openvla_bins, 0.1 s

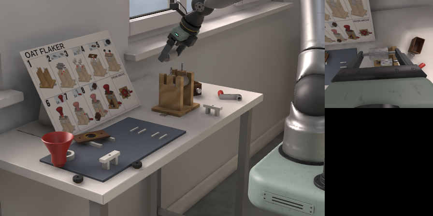R 27 -184 1867, -47 68 56, 55 -28 79, 94. Camera 647, 1 -94 -33

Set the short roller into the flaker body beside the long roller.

131 134 138 128 127 130 198
